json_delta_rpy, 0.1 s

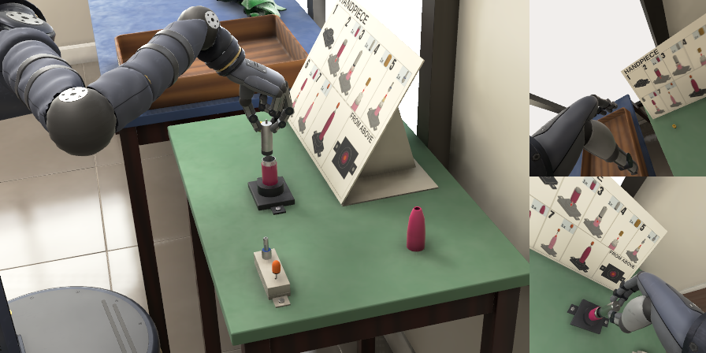R 452 -378 152, 0 0 -100, 96 -29 0, 13, tips 15 31 124, 24 59 126, 6 59 126, -10 43 56, -22 42 50. L 508 -24 334, 0 0 -100, -100 0 0, 96, tips 15 12 123, 21 -106 124, 4 -106 125, -13 -107 122, -28 -104 102. Base. Camera -37 -1609 822, 31 80 -51, 92 -39 -6

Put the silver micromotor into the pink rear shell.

{"right": {"position": {"x": -0.1, "y": -0.4, "z": -1.9}, "rotation": {"roll": -0.2, "pitch": -0.5, "yaw": 0.0}, "grip": 0.00}}
